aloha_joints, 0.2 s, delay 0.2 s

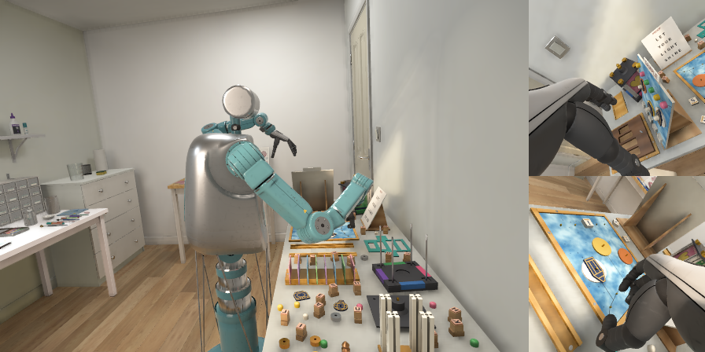R joints 43 13 -28 90 60 -93 -51, 477 -66 63, 0 0 -100, 0 100 0, 26, tips 16 19 107, 17 75 107, 6 44 74. L joints 61 113 -32 129 105 -62 17, 360 400 333, 0 0 -100, -99 17 0, 96, tips 15 12 123, 21 -106 124, 4 -106 125. Torso joints 296. Base. Camera -66 -1192 507, 19 97 -17, 98 -21 -8
[1.057, 1.975, -0.566, 2.251, 1.834, -1.090, 0.292, 1.00, 0.015, 0.012, 0.123, 0.021, -0.106, 0.124, 0.004, -0.106, 0.125, 0.743, 0.225, -0.496, 1.572, 1.044, -1.624, -0.897, 0.27, 0.016, 0.019, 0.107, 0.017, 0.075, 0.107, 0.006, 0.044, 0.074, 0.296, 0.000, 0.000, 0.000]

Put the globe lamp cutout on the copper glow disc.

[1.056, 1.975, -0.565, 2.252, 1.834, -1.091, 0.293, 1.00, 0.015, 0.012, 0.123, 0.021, -0.106, 0.124, 0.004, -0.106, 0.125, 0.712, 0.331, -0.430, 1.701, 1.159, -1.730, -0.904, 0.30, 0.016, 0.017, 0.106, 0.016, 0.077, 0.107, 0.006, 0.044, 0.074, 0.296, 0.000, 0.000, 0.000]
